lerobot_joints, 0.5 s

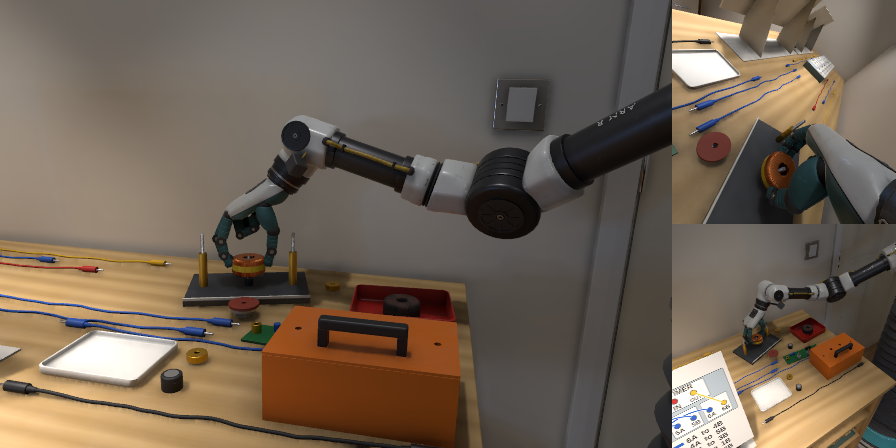R joints 40 41 65 43 -70 -16, 570 -551 880, 0 0 -100, 100 -3 0, 48, tips 15 15 125, 24 78 125, 6 78 126, -10 43 56, -22 42 51. Torso joints 322. Base. Camera 454 262 1138, -4 -97 -23, -100 3 3
{"j1.pos": 39.7, "j2.pos": 40.8, "j3.pos": 64.7, "j4.pos": 42.8, "j5.pos": -70.4, "j6.pos": -15.7, "grip.pos": 50, "thumb_x.pos": 15.3, "thumb_y.pos": 14.9, "thumb_z.pos": 124.6, "index_x.pos": 24.1, "index_y.pos": 78.0, "index_z.pos": 125.4, "middle_x.pos": 5.9, "middle_y.pos": 78.1, "middle_z.pos": 125.7, "ring_x.pos": -10.0, "ring_y.pos": 43.3, "ring_z.pos": 55.6, "little_x.pos": -22.0, "little_y.pos": 41.6, "little_z.pos": 50.6, "t1.pos": 321.8, "forward.pos": 0.0, "left.pos": 0.0, "turn_left.pos": 0.0}

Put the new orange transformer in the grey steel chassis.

{"j1.pos": 39.0, "j2.pos": 39.8, "j3.pos": 62.2, "j4.pos": 42.6, "j5.pos": -67.4, "j6.pos": -17.3, "grip.pos": 35, "thumb_x.pos": 15.3, "thumb_y.pos": 44.9, "thumb_z.pos": 117.6, "index_x.pos": 22.9, "index_y.pos": 62.8, "index_z.pos": 122.6, "middle_x.pos": 5.8, "middle_y.pos": 61.8, "middle_z.pos": 121.4, "ring_x.pos": -10.1, "ring_y.pos": 43.5, "ring_z.pos": 55.5, "little_x.pos": -21.7, "little_y.pos": 41.6, "little_z.pos": 50.6, "t1.pos": 321.9, "forward.pos": 0.0, "left.pos": 0.0, "turn_left.pos": 0.0}
